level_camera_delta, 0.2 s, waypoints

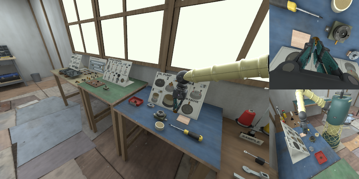R 306 452 594, 0 100 -1, -78 0 62, 9. Base. Camera 552, 0 46 89, 100 0 0

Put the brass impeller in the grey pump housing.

R459494508500500500491 B500500500
